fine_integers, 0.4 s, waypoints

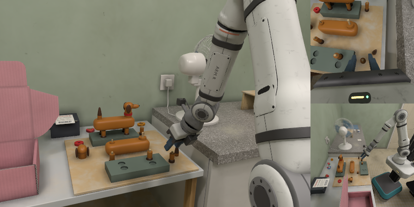R 499 -229 74, 59 -10 -80, -16 -99 0, 36. Camera -6 389 445, 67 -69 -26, -70 -71 5
49926,-22879,7362,29223,-2363,9733,3642

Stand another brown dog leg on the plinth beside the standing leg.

49949,-22870,4115,29217,-2432,9714,3642
